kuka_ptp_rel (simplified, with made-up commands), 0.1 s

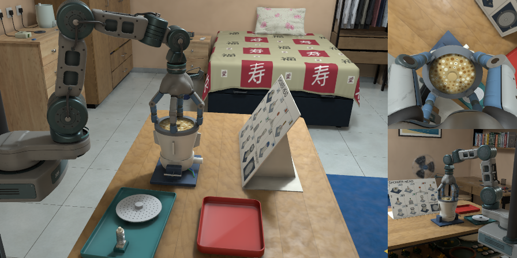R joints -2 -13 3 107 0 70 114, 547 97 195, 0 0 -100, -14 -99 0, 127, tips 0 -72 158, 73 0 158, 0 73 158, -73 0 158. Torso joints 590. Base. Camera 553 -1037 675, 4 91 -41, 100 -4 1

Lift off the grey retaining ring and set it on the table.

PTP_REL {A1 -0.13, A2 0.06, A3 -0.28, A4 -0.59, A5 -0.01, A6 0.85, A7 0.08}
GRIP(111.7)
